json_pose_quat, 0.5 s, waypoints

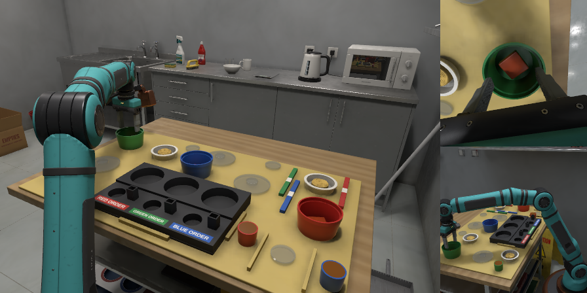R 794 357 94, 0 0 -100, 11 99 0, 73. Camera -148 -383 527, 86 31 -41, 35 -94 2
{"arm": {"position": [0.794, 0.357, 0.094], "rotation": [0.000, 0.055, 0.998, 0.001], "gripper": 0.073}}

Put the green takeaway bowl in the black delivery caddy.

{"arm": {"position": [0.794, 0.357, 0.080], "rotation": [-0.001, 0.055, 0.998, 0.000], "gripper": 0.087}}
